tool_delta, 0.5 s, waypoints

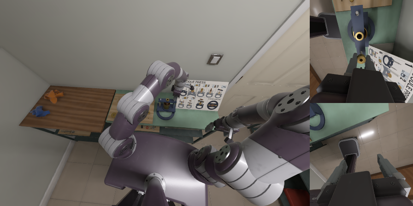R 357 603 171, 0 100 0, 97 0 -23, 94. L 164 673 463, -1 100 -1, 34 1 94, 26. Camera 934, 0 85 52, 100 0 0

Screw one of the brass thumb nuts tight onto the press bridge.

R500500500500500500500 L501499522499500500490
